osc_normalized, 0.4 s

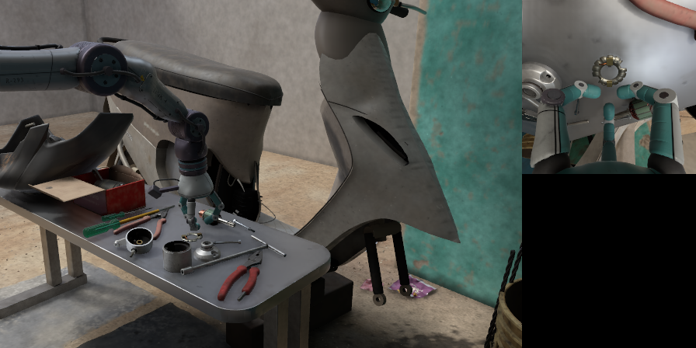R 565 -60 477, 9 -1 -100, 86 50 7, 23, tips 0 -19 111, 16 9 111, -16 9 111. Camera -156 -843 932, 73 61 -30, 65 -76 1

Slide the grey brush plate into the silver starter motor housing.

[0.005, 0.005, -0.121, 0.000, 0.000, 0.000, 0.61, 0.000, 0.000, 0.000, 0.000, 0.000, 0.000, 0.000, 0.000, 0.000]
